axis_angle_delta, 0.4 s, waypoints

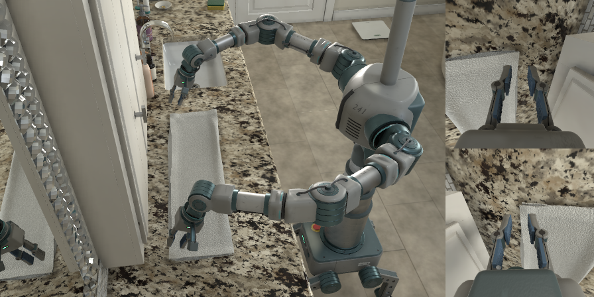R 682 -350 85, 38 -3 -93, -92 4 -38, 27. L 716 328 90, 38 -3 -92, 92 -4 38, 27. Base. Camera 677 1102 1210, -9 -71 -70, -99 13 0

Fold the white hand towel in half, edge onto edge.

right position: 0.0 -0.1 0.6; rotation: -0.94 -0.10 -0.33 0.2
left position: -0.1 0.1 0.6; rotation: 0.23 0.33 0.91 0.2
base: 0.0 0.0 0.0
